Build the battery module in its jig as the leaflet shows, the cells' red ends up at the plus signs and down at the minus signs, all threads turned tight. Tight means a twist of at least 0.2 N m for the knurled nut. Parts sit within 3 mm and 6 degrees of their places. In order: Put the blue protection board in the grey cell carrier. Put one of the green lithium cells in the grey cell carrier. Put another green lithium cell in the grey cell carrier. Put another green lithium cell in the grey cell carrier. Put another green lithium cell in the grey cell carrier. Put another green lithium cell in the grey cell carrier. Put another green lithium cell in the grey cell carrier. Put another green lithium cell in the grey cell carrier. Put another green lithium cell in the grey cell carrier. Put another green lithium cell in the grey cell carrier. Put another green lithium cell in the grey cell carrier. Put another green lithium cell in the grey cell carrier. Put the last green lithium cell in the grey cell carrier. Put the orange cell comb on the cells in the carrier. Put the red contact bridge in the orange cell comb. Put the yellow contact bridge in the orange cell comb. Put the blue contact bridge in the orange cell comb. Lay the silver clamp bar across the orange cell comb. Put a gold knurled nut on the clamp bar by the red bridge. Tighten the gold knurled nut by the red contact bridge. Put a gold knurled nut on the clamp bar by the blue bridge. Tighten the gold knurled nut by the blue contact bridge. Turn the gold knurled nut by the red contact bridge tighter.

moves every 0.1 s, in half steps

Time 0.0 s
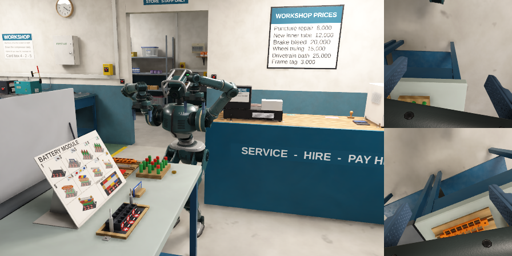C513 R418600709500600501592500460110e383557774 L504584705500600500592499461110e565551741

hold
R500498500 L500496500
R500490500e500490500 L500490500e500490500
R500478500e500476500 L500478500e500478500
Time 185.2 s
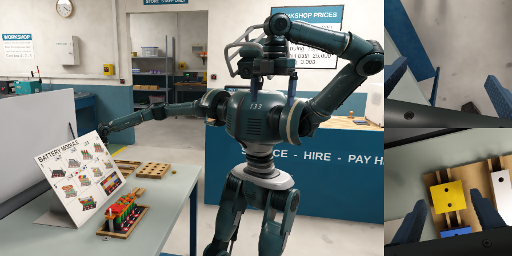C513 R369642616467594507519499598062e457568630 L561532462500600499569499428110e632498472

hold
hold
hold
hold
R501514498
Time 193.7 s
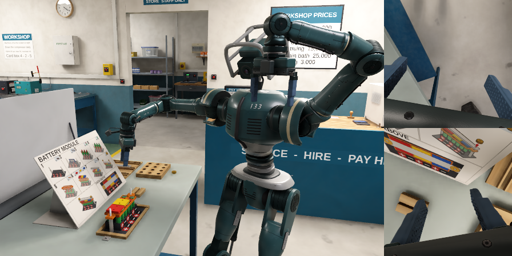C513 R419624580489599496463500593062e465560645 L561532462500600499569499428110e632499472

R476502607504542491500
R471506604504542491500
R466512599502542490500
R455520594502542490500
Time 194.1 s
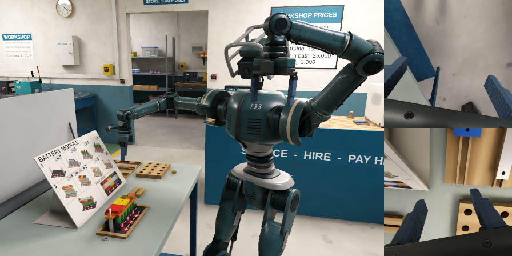C513 R413625603495600500494499600062e471558652 L561532462500600499569499428110e632499472

R445526582501538492500
R432538555500530494500
R423548528500520496500
R421548500501510498500
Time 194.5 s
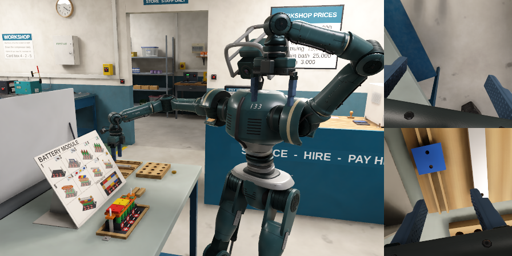C513 R399633616501600501517499599062e465562645 L561532462500600499569499428110e632499472

R427542483e452530419
R450540479501500503500e465522435
R472532483
R490522492
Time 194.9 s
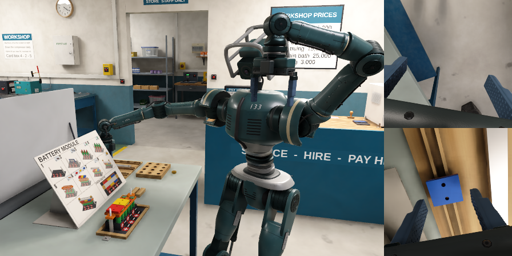C513 R388641613501600501519499598062e458567631 L561532462500600499569499428110e632499472

hold
hold
hold
R498512499
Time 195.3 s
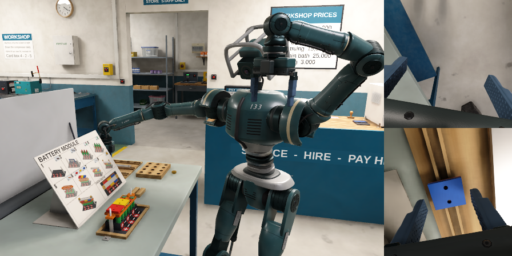C513 R388643612500600501519499598062e457568631 L561532462500600499569499428110e632499472

R498526499
R498530499
R500524500
R500514500
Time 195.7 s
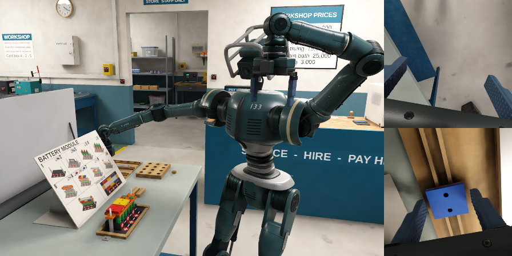C513 R387648612500600501519499598062e457570629 L561532462500600499569499428110e631499472

hold
hold
R500500500500500500460
R500500500500500500460
R500500500500500500460
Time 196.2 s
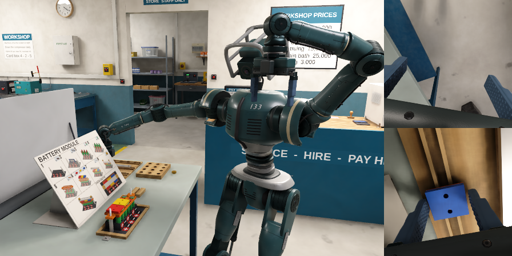C513 R387648612500600501519499598052e457570628 L561532462500600499569499428110e632499472

R500500500500500500460
R500500500500500500490
R500500500500500500490
R500500500500500500490
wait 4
R507482503
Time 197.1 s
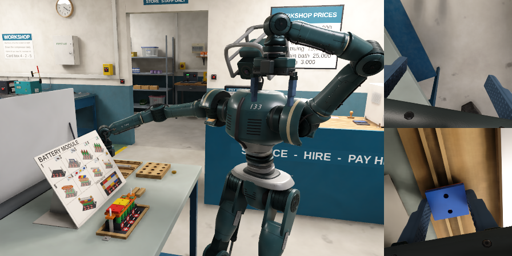C513 R388648612500600501519499598050e457570628 L561532462500600499569499428110e632499472

R519466505
R547462512
R577466512500498500500
R593464508501494498500
